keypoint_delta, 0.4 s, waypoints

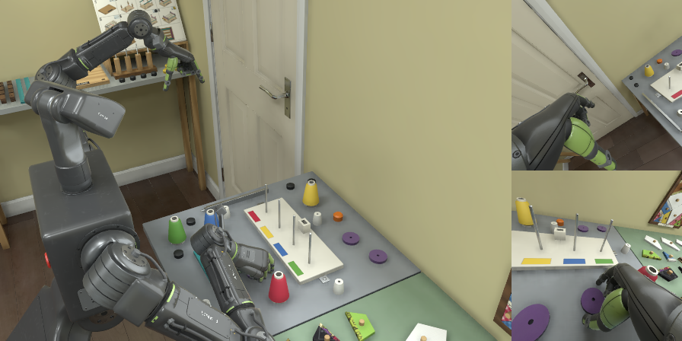R -28 963 976, 2 93 36, 100 0 -7, 40, tips 15 9 125, 15 85 126, 6 44 75, -10 40 66, -21 39 59. L -238 608 1423, 0 100 0, -90 0 -44, 72, tips 15 12 123, 15 -106 124, 6 -44 74, -10 -40 66, -21 -39 60. Base. Camera 978, -2 55 84, 100 3 0

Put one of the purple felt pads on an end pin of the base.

R499502500515499499487499501t500511500i499488500m501500500r500499500l500500500 L500500500504500502496500498t500500500i500500500m500500501r500500500l501501500 B500500500
